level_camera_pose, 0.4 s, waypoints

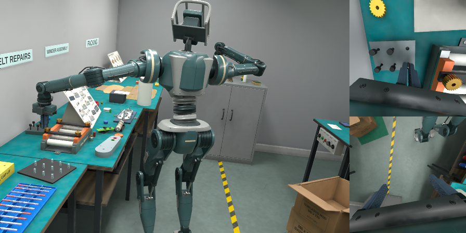R 323 332 2080, 0 100 0, -92 0 -38, 110. L -616 599 1484, 0 100 0, 98 0 -20, 5. Base. Camera 644, 4 30 95, 99 -12 0
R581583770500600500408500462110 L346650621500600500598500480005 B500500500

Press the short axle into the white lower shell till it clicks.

L347636622500600500598500480000
